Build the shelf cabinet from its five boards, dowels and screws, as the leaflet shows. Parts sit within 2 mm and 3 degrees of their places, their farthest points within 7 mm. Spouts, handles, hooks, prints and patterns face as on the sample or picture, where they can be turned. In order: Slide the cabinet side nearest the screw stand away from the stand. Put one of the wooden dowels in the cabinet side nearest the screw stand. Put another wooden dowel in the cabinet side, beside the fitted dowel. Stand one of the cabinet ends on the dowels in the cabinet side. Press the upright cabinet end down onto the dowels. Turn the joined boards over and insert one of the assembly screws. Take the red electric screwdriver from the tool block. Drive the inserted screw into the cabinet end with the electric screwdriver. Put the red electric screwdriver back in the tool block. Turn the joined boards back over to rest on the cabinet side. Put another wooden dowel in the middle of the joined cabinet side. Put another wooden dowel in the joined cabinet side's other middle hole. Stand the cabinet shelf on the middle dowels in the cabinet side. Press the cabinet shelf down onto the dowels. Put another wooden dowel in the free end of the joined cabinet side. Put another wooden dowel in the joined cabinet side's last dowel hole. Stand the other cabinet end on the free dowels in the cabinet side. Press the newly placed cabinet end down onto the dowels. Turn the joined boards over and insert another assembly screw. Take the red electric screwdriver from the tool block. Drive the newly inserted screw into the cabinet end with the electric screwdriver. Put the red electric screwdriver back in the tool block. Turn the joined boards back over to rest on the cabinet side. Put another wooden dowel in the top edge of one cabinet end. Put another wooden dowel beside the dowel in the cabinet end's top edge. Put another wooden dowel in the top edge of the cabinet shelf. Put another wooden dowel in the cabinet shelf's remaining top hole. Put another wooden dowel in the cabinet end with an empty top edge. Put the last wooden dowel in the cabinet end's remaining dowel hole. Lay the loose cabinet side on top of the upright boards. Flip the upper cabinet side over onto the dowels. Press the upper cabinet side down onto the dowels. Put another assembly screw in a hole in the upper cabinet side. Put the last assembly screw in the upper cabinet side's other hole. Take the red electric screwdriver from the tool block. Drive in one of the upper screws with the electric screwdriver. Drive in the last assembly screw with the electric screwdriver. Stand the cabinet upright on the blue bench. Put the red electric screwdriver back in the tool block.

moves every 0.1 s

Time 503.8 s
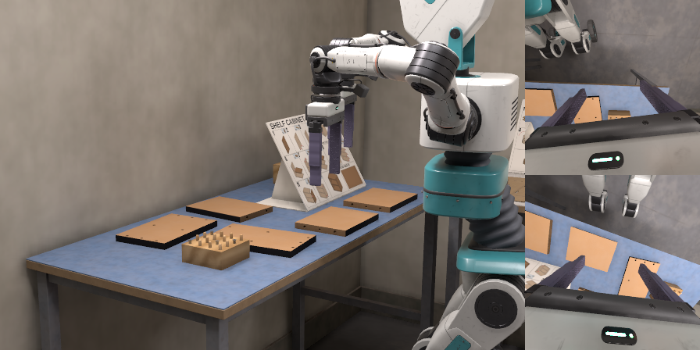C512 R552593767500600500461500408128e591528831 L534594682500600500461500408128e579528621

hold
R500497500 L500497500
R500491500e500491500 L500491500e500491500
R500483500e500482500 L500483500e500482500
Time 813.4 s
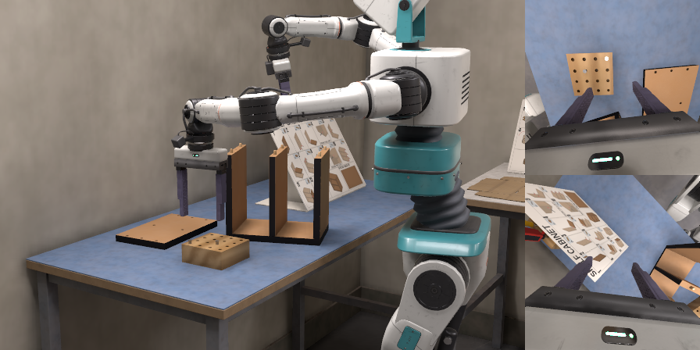C512 R518578833516597516512514402094e577516848 L461628723500600500410500544094e498553658

R475502457491471501500
R476502457492471502500e480500485
R475502457493471502500
R475501457494471503500
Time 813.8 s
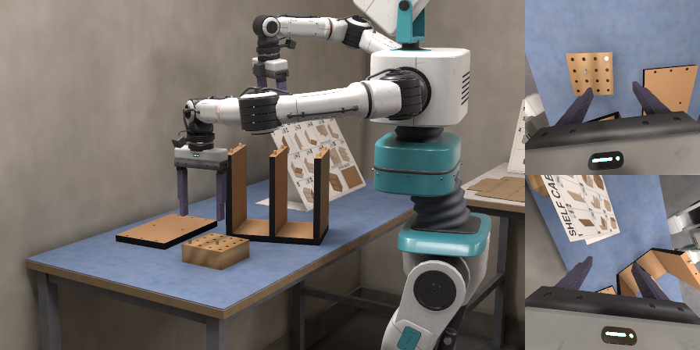C512 R507578814509599510554503416094e568517841 L461628723500600500410500544094e498553658

R475502457493471503500
R476502459494472503500e482504483
R479501463495474503500e483502482
R484500472496481503500e488503487
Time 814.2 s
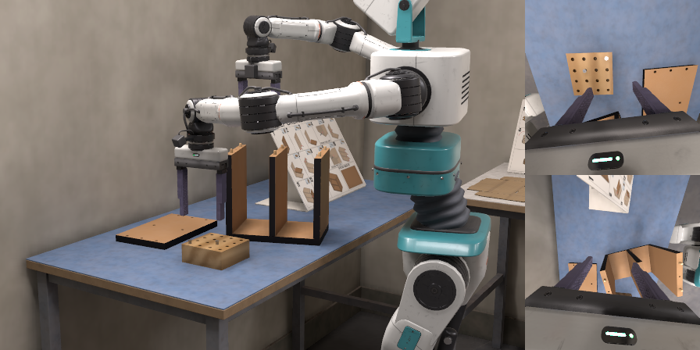C512 R496579796502600503584500446094e559519833 L461628723500600500410500544094e498553658

R490501482497488502500e492503492
R495501491498494501500
hold
hold
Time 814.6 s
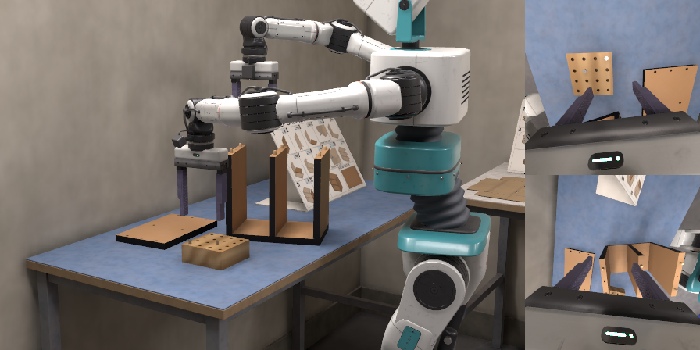C512 R493579790500600500590500456094e556520830 L461628723500600500410500544094e498553658

hold
hold
hold
R499499501
hold
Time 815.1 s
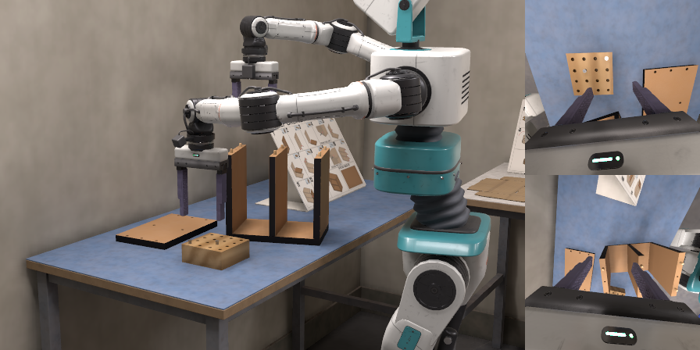C512 R493579791500600500590500456094e556520830 L461628723500600500410500544094e498553658

R500500500
hold
hold
B499500501
B492500510
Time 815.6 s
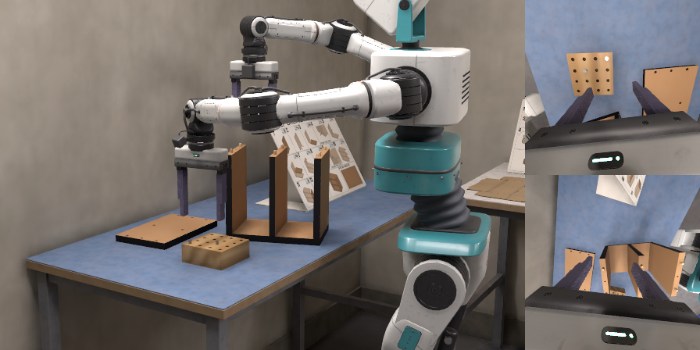C512 R493579791500600500590500456094e556520830 L461628723500600500410500544094e498553658

B478499527
L501499498 B464499544
R502497497 L502498497 B454498555
R501498497 L501499498 B451498558
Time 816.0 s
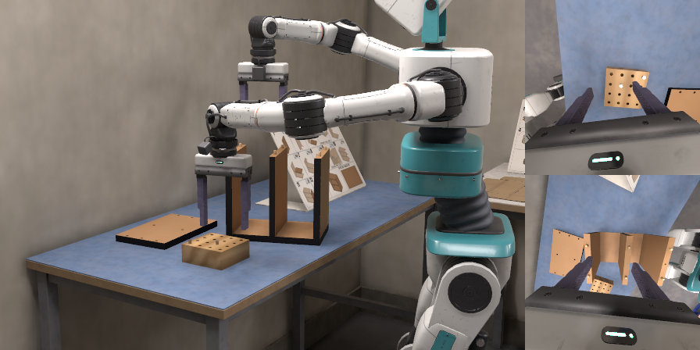C512 R500579772500600500594500467094e558520819 L476628701500600500405500533094e520553641

B455498554
L500500501 B465498544
R498501502 B478499528
L498501502
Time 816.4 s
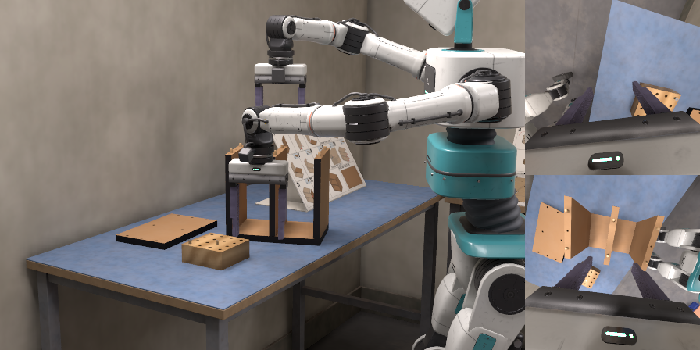C512 R511579752500600501598500480094e561520807 L496628679499600500402499519094e548553625

R498502503
hold
hold
hold
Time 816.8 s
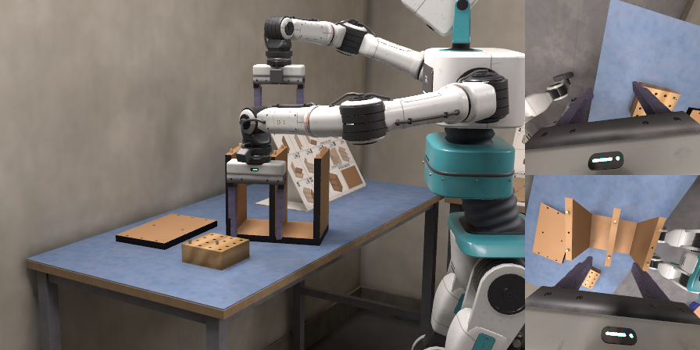C512 R510579753500600500598500480094e561520808 L495628680500600500402500520094e548553626

hold
hold
B501500502
B506500512
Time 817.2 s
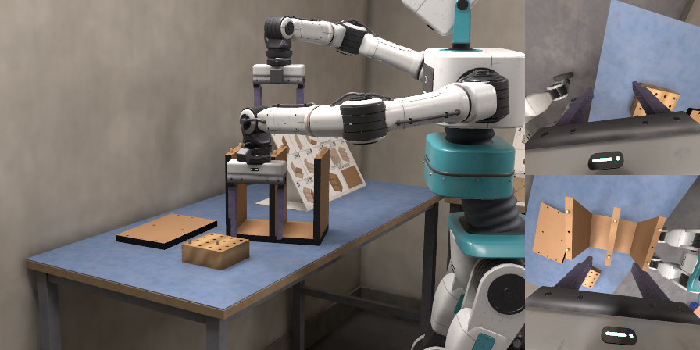C512 R509579753500600500598500481094e560520808 L495628679500600500402500519094e548553626

B515500528
R498501499 L499501499 B524501544
R498501498 L499502498 B530502556
L500501498 B533502563
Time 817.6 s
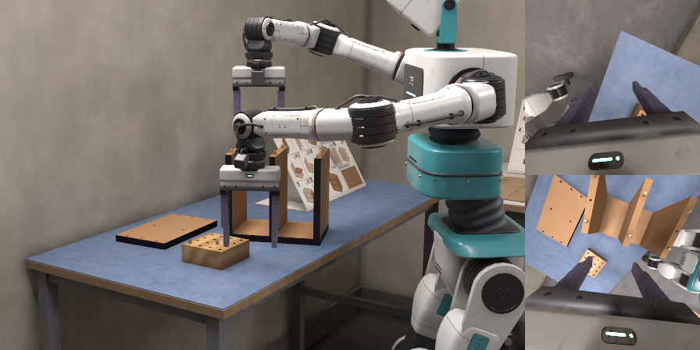C512 R495579734500600500600500495094e541520798 L492628659500600500400500505094e551553616

B534502564
R500500500 B532502560
B527501551
B519501538
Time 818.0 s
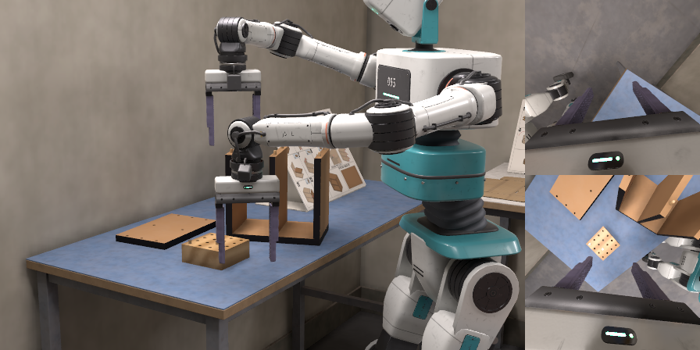C512 R481579709500600500599500513094e514520779 L491628635500600500401500487094e557553602

B510500522
R501499502 L500499502
hold
hold
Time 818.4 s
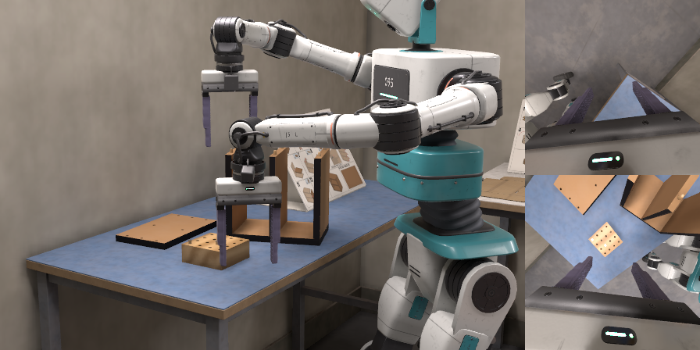C512 R480579707500600500599500515094e509520775 L491628633500600500401500485094e559553600

hold
hold
hold
hold
B501500498
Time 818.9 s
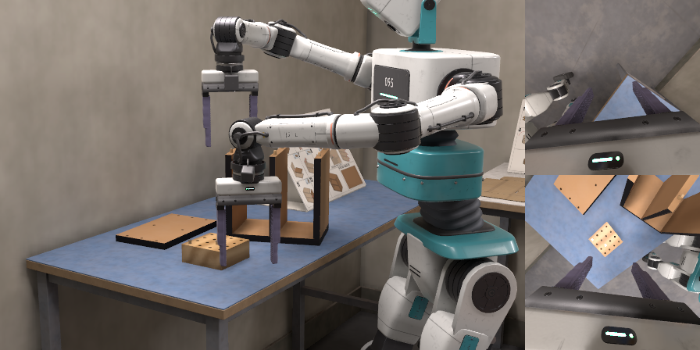C512 R480579707500600500599500515094e509520775 L491628633500600500401500485094e559553600

B503500489
B506500477
L499500502 B510500465
B513499454
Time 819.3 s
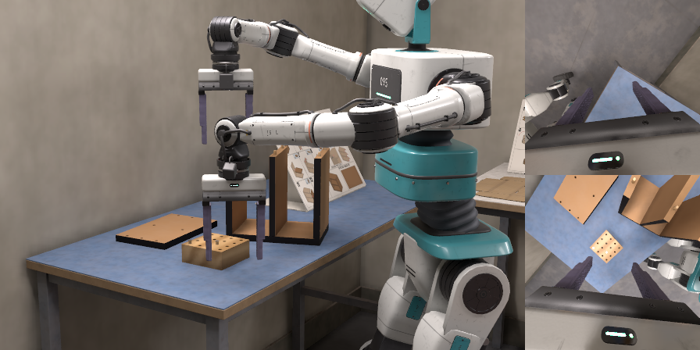C512 R476579717500600500600500507094e511520781 L482628642500600500400500493094e549553603

R499500501 B515499444
R500500502 B517499436
L500500501 B519499431
B520499427
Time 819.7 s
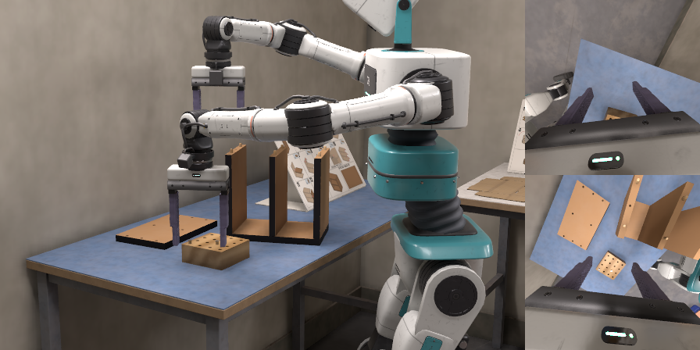C512 R471579743500600500599500486094e517520798 L461628668500600500401500513094e520553616

B520499426
B520498427
L500500500 B520498430
B518499435
